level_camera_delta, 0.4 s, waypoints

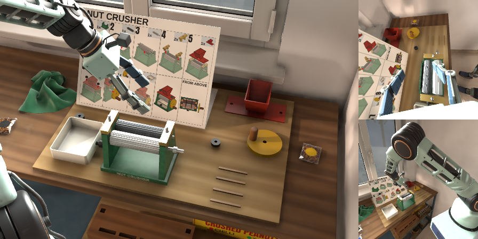R -92 726 840, 56 82 5, 6 2 -100, 90. Base. Camera 948, 0 70 72, 100 0 0

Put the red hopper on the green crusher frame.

R588507527504466490500 B500500500
